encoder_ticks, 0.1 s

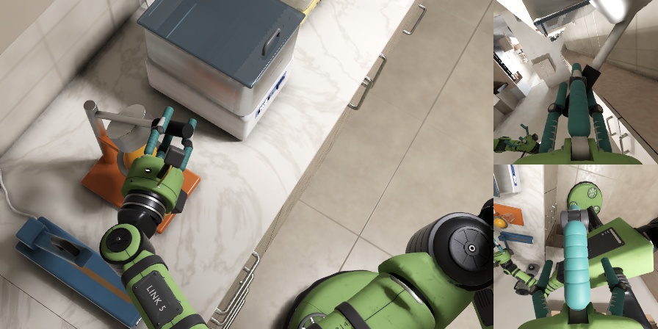R joints 158 7 -101 76 -24 105 -109, 285 20 662, 0 0 -100, 0 -100 0, 102. L joints 94 118 -112 95 2 49 -100, 391 514 377, 88 -45 -13, 44 89 -12, 35. Torso joints 916. Camera -33 549 1184, 38 -15 -91, -22 -97 7
3844,2130,893,2912,1776,3244,808,102,3122,3386,774,3126,2071,2601,910,35,916

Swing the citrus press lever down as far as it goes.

3844,2129,893,2911,1776,3243,808,102,3245,3439,614,3148,2078,2599,688,0,916
